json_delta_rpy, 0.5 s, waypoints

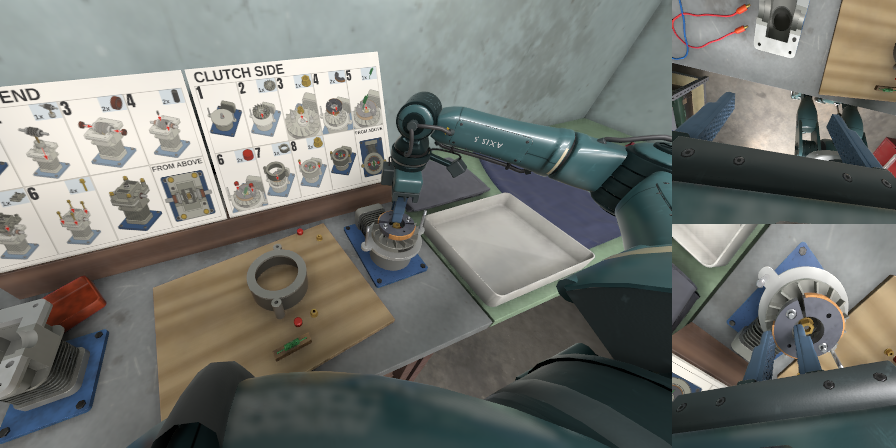R 450 -312 929, 1 1 -100, -87 50 0, 24. L 299 330 1127, 0 0 -100, 0 -100 0, 110. Base. Camera 105 -30 1310, 66 -27 -70, -37 -93 0

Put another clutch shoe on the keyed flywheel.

{"right": {"position": {"x": 0.0, "y": 0.0, "z": -2.0}, "rotation": {"roll": 0.2, "pitch": -0.1, "yaw": -0.2}, "grip": 0.35}, "left": {"position": {"x": 0.0, "y": -0.4, "z": 0.8}}, "base": {"forward": -0.7, "left": 0.2, "turn_left": 0.0}}
